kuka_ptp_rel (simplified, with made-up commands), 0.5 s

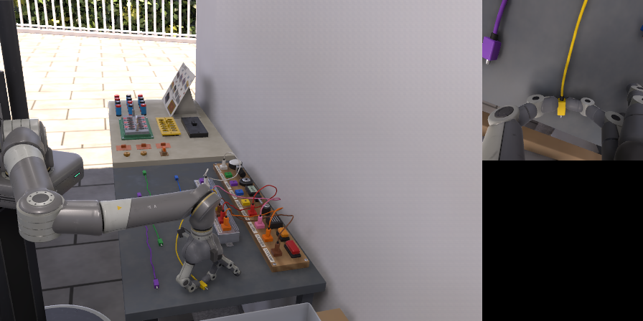R joints 56 98 87 94 115 -105 -162, 642 -83 4, 1 1 -100, 60 80 2, 9, tips 0 -19 157, 30 116 164, 0 14 160, -30 117 164. Torso joints 774. Base. Camera 909 -1108 863, -15 91 -39, 98 19 6

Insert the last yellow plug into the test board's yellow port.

PTP_REL {A1 0.13, A2 -1.35, A3 1.45, A4 0.62, A5 2.35, A6 -1.95, A7 1.19}
GRIP(0.0)
SET_index({index_x 0.0, index_y -7.6, index_z 4.3})
SET_middle({middle_x 0.0, middle_y -0.4, middle_z -1.2})
SET_ring({ring_x 0.0, ring_y -4.4, ring_z 2.5})
